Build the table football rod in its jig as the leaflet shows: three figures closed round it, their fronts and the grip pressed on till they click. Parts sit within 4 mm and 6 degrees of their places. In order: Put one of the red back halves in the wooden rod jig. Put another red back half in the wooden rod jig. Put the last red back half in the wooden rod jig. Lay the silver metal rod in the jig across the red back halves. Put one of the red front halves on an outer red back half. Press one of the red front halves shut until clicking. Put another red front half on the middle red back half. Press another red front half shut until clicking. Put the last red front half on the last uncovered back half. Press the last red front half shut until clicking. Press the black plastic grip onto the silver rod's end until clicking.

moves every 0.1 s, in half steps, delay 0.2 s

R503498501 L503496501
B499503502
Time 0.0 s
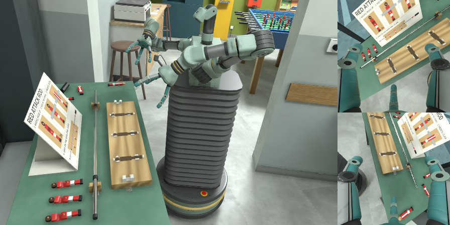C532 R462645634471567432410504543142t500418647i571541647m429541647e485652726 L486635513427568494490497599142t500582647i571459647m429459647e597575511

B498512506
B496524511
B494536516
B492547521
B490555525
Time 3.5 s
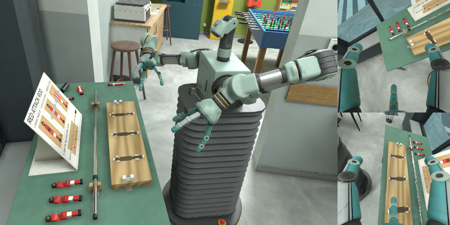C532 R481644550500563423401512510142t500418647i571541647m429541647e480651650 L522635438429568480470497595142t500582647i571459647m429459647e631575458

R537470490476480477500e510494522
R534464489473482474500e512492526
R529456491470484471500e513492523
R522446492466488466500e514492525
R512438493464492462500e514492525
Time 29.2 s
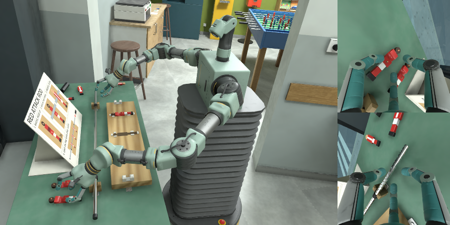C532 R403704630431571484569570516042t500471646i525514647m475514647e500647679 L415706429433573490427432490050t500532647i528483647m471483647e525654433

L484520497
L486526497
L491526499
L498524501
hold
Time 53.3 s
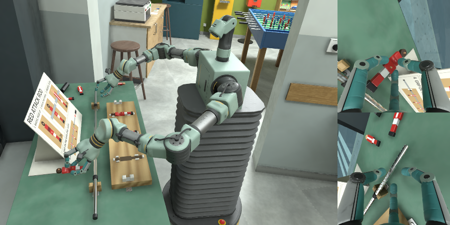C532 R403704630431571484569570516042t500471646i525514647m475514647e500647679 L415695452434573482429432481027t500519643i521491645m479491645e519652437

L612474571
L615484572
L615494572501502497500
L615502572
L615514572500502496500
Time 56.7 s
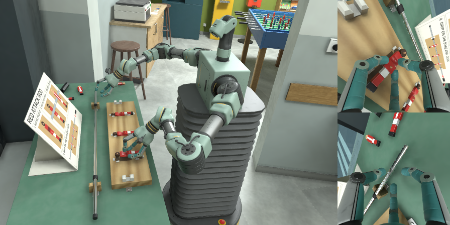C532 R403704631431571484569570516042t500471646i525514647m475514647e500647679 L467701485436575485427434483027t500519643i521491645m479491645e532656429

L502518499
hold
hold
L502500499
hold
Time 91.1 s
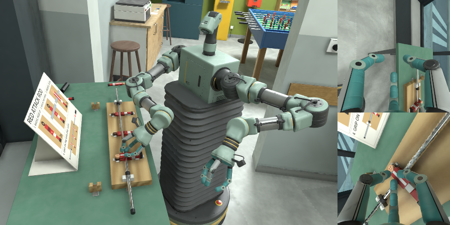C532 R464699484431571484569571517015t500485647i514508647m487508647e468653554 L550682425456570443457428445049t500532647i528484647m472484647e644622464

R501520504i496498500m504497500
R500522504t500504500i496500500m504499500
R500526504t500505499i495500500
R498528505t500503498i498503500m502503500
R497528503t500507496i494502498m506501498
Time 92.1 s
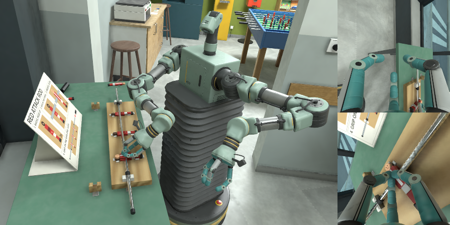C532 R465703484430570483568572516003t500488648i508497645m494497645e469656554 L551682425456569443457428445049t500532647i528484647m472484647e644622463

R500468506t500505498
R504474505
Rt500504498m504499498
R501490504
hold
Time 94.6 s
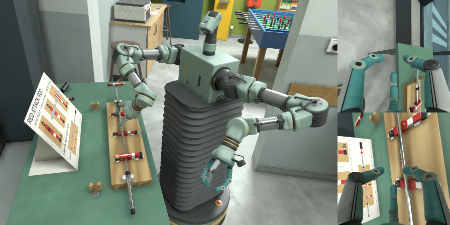C532 R451691541445575538561567457050t500467647i528516647m472516647e450617572 L550682425456570443457428445049t500532647i528484647m472484647e644622464

R471492616499550496500e464476582
R471494617499550498500e465482588
R471496617497550499500
R471496617497552499500e466496602
R471496616497552499500e469500610
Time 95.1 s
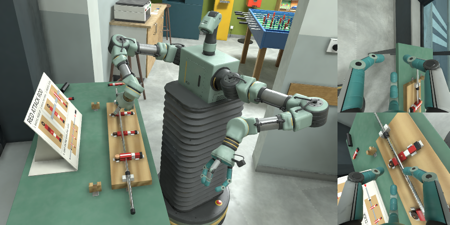C532 R445690564463576553543565437050t500467647i528516647m472516647e443612588 L550683425456570443457428445049t500532647i528484647m472484647e644622464

R471496617497550499500e474502612
R471496617497550499500e481500614
R471498617497550499500e487500618
R471498617497550499500
R471500617497550499500
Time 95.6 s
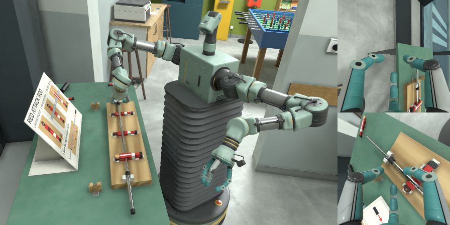C532 R440689588484578561519563425050t500467647i528516647m472516647e437611611 L550682425456569443457428445049t500532647i528484647m472484647e644622464

R471500617496550500500
R472502619496550501500
R472502619496550501500
R470502620498550501500
R471504617498550501500e526522610
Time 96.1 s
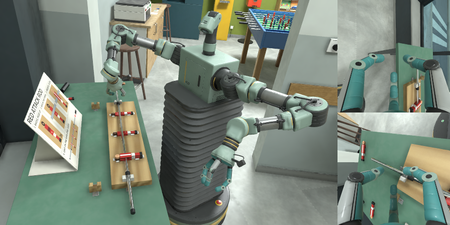C532 R434690611506579560492561421050t500467647i528516647m472516647e437611636 L550682425456570443457428445049t500532647i528484647m472484647e644622464

R469504618498550501500e531532610
R472506619497550503500e535536606
R472506619497550503500e537542599
R473508621499550503500e541540592
R472506619499550503500
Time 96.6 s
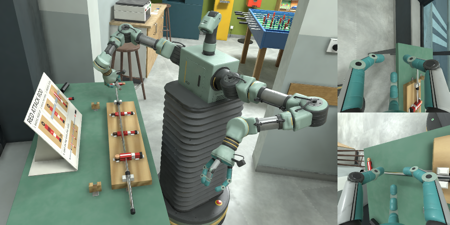C532 R429691634526581553464559428050t500467647i528516647m472516647e443615659 L550682425456570443457428445049t500532647i528484647m472484647e644622464

R472506619499550503500
R472508619499548503500
R474512619497548503500e529536549
R475522621497548503500e526540541
R475534621499550503500
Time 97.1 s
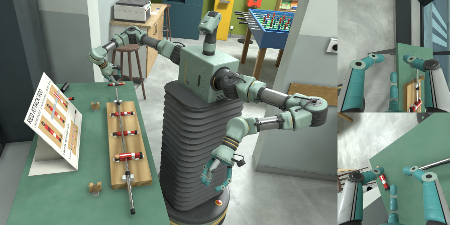C532 R423693658541582539440557444050t500467647i528516647m472516647e451622675 L550682425456569443457428445049t500532647i528484647m472484647e644622464

R475548616499548503500
R479556608499544503500
R482554588500536504500
R488544564501526504500
R492526537
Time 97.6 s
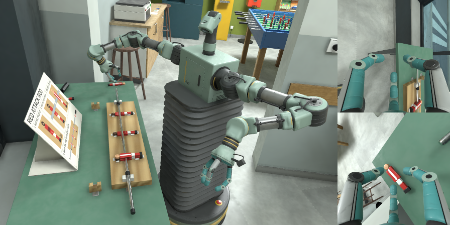C532 R418701680551583522424556466050t500467647i528516647m472516647e454630681 L550682426456569443457428445049t500532647i528484647m472484647e644622464

hold
R500502506501502502500
hold
hold
hold
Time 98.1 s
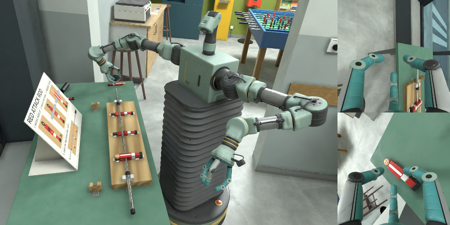C532 R417706687552584518421555473050t500467647i528516647m472516647e452633679 L550682425456570443457428445049t500532647i528484647m472484647e644622464

hold
hold
hold
R505496496
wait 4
R511510502
R520522503
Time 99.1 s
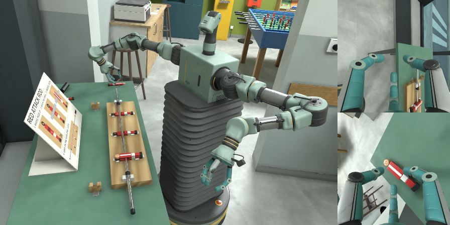C532 R417706686552584518421555473050t500467647i528516647m472516647e453633679 L550682425456569443457428445049t500532647i528484647m472484647e644622464

R521532505
R516534503
R509524501
hold
hold
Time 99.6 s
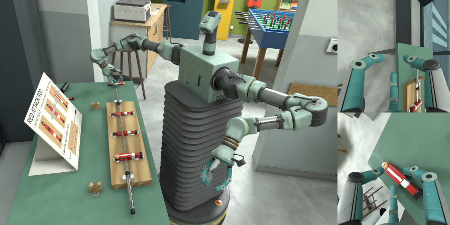C532 R420712687552584518421555473050t500467647i528516647m472516647e454634680 L550682426456569443457428445049t500532647i528484647m472484647e644622464

hold
R503500501
Ri501502501m501502500
R503502501t500509500i493497500m508497500
R503504501t500503499i498499499m503500499
Rt500506498i493497498m508497498
R503504501t500509497i489494496m511495496
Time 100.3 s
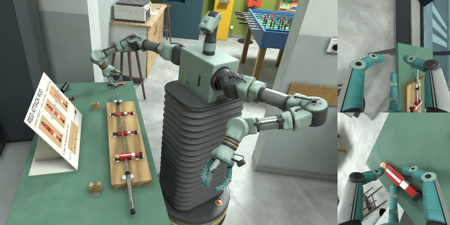C532 R420713687552584518421555473042t500471647i525514646m474514647e454635680 L550682425456569443457428445049t500532647i528484647m472484647e644622464

Rt500510497i489494496m511495496
R502500499i491495497
hold
Rm508498498
Ri492499498
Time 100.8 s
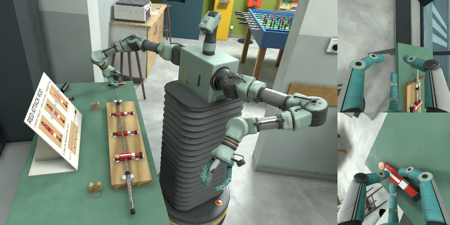C532 R420714687552584518421555473027t500481643i521508644m479509644e454635680 L550682426456569443457428445049t500532647i528484647m472484647e644622464

hold
hold
hold
hold
hold
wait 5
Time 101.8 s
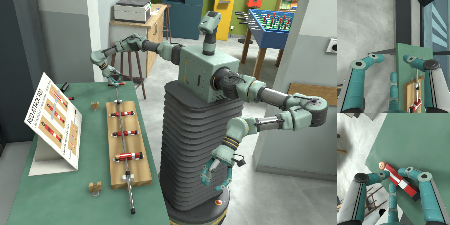C532 R420714687552584518421555473027t500482643i521508645m479509645e454635680 L550682425456569443457428445049t500532647i528484647m472484647e644622464

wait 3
R503494501
R503486501
R503472501
R504456500
R511440502
R521430505
R524434506
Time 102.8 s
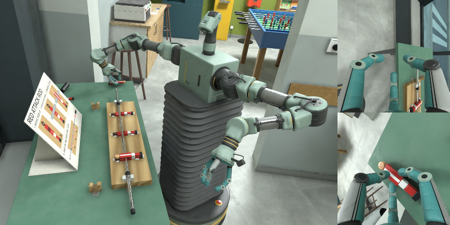C532 R420709687552584518421555473026t500482643i521508645m479509645e454634681 L550682426456569443457428445049t500532647i528484647m472484647e644622464

R521446505
R514466503
hold
hold
hold
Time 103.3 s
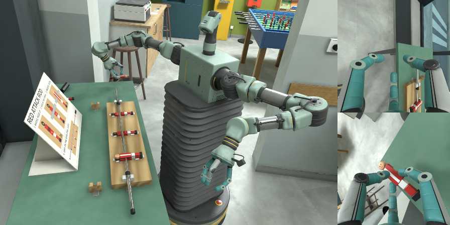C532 R423699687551584518421554473026t500482643i521508645m479509645e460631687 L550682426456569443457428445049t500532647i528484647m472484647e644622464

hold
R502496499
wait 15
R505492490500494500500
R508488476500486500500
R514480452500474500500
R518476434500464500500
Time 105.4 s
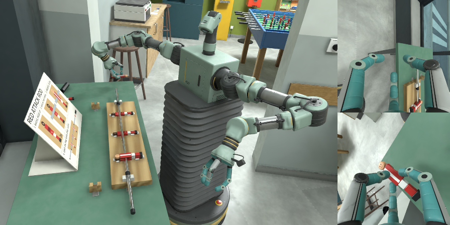C532 R424698687552584518421555473026t500482643i521508645m479509645e460631688 L550682426456569443457428445049t500532647i528484647m472484647e644622464

R521474419498456501500
R523474412498452501500
R524478410500452500500
R524480410500452500500
R524484410500452500500
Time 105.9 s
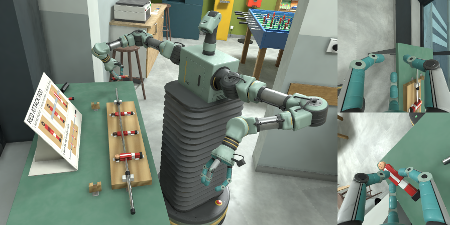C532 R426695675546584530430554454026t500482643i521508645m479509645e461630688 L550682425456569443457428445049t500532647i528484647m472484647e644622463

R524486410500450500500
R524488410499450498500
R526490409497450499500
R527490411497452499500
R525490412498452501500
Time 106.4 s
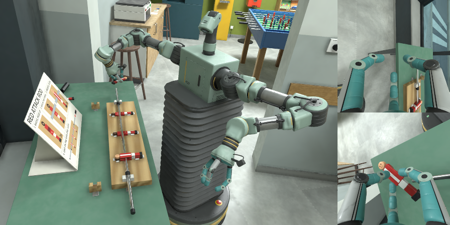C532 R430692657532584544449555433026t500482643i521508645m479509645e456627683 L550682425456570443457428445049t500532647i528484647m472484647e644622463

R525490412500450500500
R525490412500450500500
R525492412500450500500
R525492412497452499500
R525494412497452499500
